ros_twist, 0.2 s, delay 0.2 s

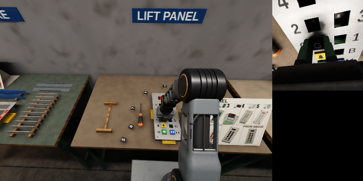R 447 8 54, 1 0 -100, -1 -100 0, 29. Base. Camera 19 170 758, 70 3 -72, 4 -100 0

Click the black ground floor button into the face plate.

twist: {linear: {x: 0.000, y: 0.002, z: 0.023}, angular: {x: -0.01, y: -0.01, z: 0.00}}
gripper: {position: 0.044}
cmd_vel: {linear: {x: 0.000, y: 0.000}, angular: {z: 0.00}}
